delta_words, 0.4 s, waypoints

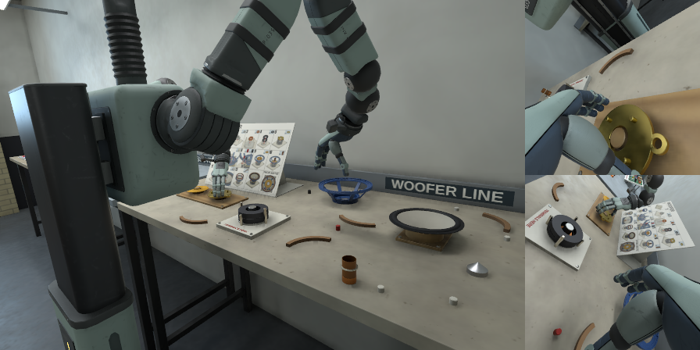R 162 180 754, 0 100 0, -46 0 89, 81, tips 13 -18 99, 17 93 103, 3 97 101, -11 97 99. L -191 320 1091, -6 100 -8, -4 8 100, 81, tips 13 19 99, 18 -97 100, 3 -98 101, -10 -98 98. Base. Camera 351, -2 23 97, 100 7 0

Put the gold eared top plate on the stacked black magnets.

R right 0t500500500i500503498m500500500r500500500 L down 7 near 5 tipaway 0t500500500i500500500m500500500r500500500 B500500500
